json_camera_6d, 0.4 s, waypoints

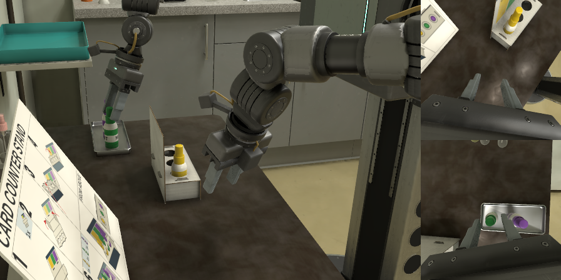R -242 -69 1278, -34 92 21, -49 -36 79, 45. L 20 74 951, -28 70 66, 77 -25 59, 45. Camera 1315, 2 -91 -41
{"right": {"position": [-0.242, -0.069, 1.278], "rotation": [-0.800, -0.167, -0.576, -0.493, -0.363, 0.790], "gripper": 0.045}, "left": {"position": [0.020, 0.074, 0.951], "rotation": [-0.574, -0.671, 0.470, 0.770, -0.246, 0.589], "gripper": 0.045}}

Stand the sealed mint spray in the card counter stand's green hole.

{"right": {"position": [-0.247, -0.054, 1.282], "rotation": [-0.796, -0.167, -0.582, -0.501, -0.360, 0.787], "gripper": 0.045}, "left": {"position": [0.020, 0.074, 0.951], "rotation": [-0.574, -0.671, 0.470, 0.769, -0.246, 0.590], "gripper": 0.045}}
